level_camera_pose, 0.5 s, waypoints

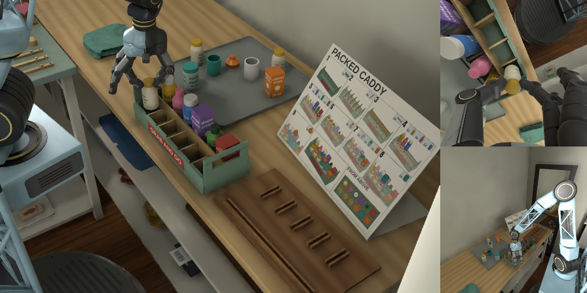R -201 833 1206, -5 100 3, -100 -4 -7, 23, tips 0 -25 175, 30 94 176, 0 21 178, -30 94 176. Base. Camera 1778, 0 67 75, 100 0 0
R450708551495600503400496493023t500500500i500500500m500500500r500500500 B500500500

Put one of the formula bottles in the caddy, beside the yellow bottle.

R450719552495600504400496493008t500522491m500466482r500501500
